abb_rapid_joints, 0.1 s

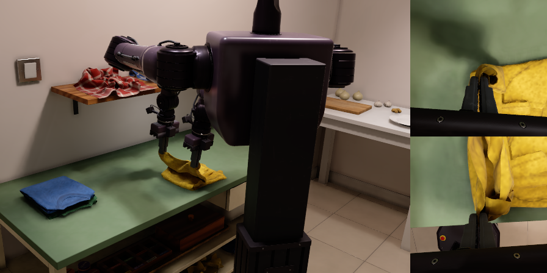R joints 82 1 -107 87 -65 -13 141, 414 92 892, 11 12 -99, 56 -83 -4, 3. L joints 91 27 -119 77 -62 0 -5, 564 188 892, 10 7 -99, 55 -83 0, 3. Torso joints 808. Base. Camera -959 407 1492, 91 -23 -33, -23 -97 4
T_ROB_R: MoveAbsJ [82.3,1.3,-107.3,87.4,-64.9,-12.8,141.3], vmax, fine, tool0;
T_ROB_R: g_MoveTo 2.7;
T_ROB_L: MoveAbsJ [91.0,27.1,-118.5,77.3,-62.1,-0.3,-4.7], vmax, fine, tool0;
T_ROB_L: g_MoveTo 2.6;
Set_torso [808.5];
Set_base [0.0,0.0,0.0];

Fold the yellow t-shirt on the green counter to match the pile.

T_ROB_R: MoveAbsJ [82.3,1.5,-107.4,87.2,-64.7,-12.7,140.9], vmax, fine, tool0;
T_ROB_R: g_MoveTo 0.0;
T_ROB_L: MoveAbsJ [90.8,26.6,-118.5,76.6,-62.1,-0.1,-4.8], vmax, fine, tool0;
T_ROB_L: g_MoveTo 0.1;
Set_base [-30.9,46.1,0.0];
